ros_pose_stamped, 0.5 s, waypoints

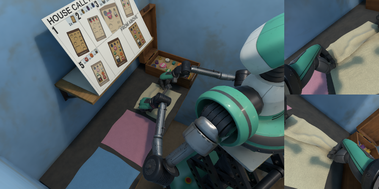R 521 58 18, -3 7 -100, 90 44 1, 0, tips 12 47 124, 22 45 124, 6 59 125, -10 43 56, -22 41 51. L 438 237 15, 4 -10 -99, -90 -44 0, 0, tips 14 -33 124, 18 -45 121, 6 -44 63, -10 -41 57, -21 -41 52. Base. Camera -109 601 912, 56 -34 -76, -54 -84 -3
right_pose: {position: {x: 0.5210, y: 0.0578, z: 0.0184}, orientation: {x: -0.528, y: -0.848, z: -0.023, w: 0.030}}
right_gripper: {position: 0.0000}
right_thumb: {thumb_x: 0.0120, thumb_y: 0.0468, thumb_z: 0.1242}
right_index: {index_x: 0.0217, index_y: 0.0450, index_z: 0.1238}
right_middle: {middle_x: 0.0056, middle_y: 0.0595, middle_z: 0.1250}
right_ring: {ring_x: -0.0100, ring_y: 0.0426, ring_z: 0.0562}
right_little: {little_x: -0.0217, little_y: 0.0415, little_z: 0.0513}
left_pose: {position: {x: 0.4376, y: 0.2369, z: 0.0148}, orientation: {x: 0.847, y: -0.529, z: 0.044, w: 0.029}}
left_gripper: {position: 0.0000}
left_thumb: {thumb_x: 0.0143, thumb_y: -0.0332, thumb_z: 0.1238}
left_index: {index_x: 0.0181, index_y: -0.0450, index_z: 0.1212}
left_middle: {middle_x: 0.0064, middle_y: -0.0442, middle_z: 0.0632}
left_ring: {ring_x: -0.0101, ring_y: -0.0414, ring_z: 0.0568}
left_little: {little_x: -0.0214, little_y: -0.0406, little_z: 0.0517}
base: {forward: 0.0000, left: 0.0000, turn_left: 0.000}

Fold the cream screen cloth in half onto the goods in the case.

right_pose: {position: {x: 0.5223, y: 0.0571, z: 0.0402}, orientation: {x: -0.528, y: -0.848, z: -0.022, w: 0.030}}
right_gripper: {position: 0.0003}
right_thumb: {thumb_x: 0.0183, thumb_y: 0.0749, thumb_z: 0.1105}
right_index: {index_x: 0.0190, index_y: 0.0333, index_z: 0.1179}
right_middle: {middle_x: 0.0052, middle_y: 0.0440, middle_z: 0.1181}
right_ring: {ring_x: -0.0100, ring_y: 0.0422, ring_z: 0.0563}
right_little: {little_x: -0.0210, little_y: 0.0406, little_z: 0.0518}
left_pose: {position: {x: 0.4364, y: 0.2378, z: 0.0346}, orientation: {x: 0.847, y: -0.529, z: 0.043, w: 0.027}}
left_thumb: {thumb_x: 0.0180, thumb_y: -0.0599, thumb_z: 0.1138}
left_index: {index_x: 0.0209, index_y: -0.0303, index_z: 0.1147}
left_middle: {middle_x: 0.0064, middle_y: -0.0444, middle_z: 0.0630}
left_ring: {ring_x: -0.0100, ring_y: -0.0421, ring_z: 0.0560}
left_little: {little_x: -0.0210, little_y: -0.0408, little_z: 0.0515}
base: {forward: -0.0001, left: 0.0000, turn_left: 0.000}
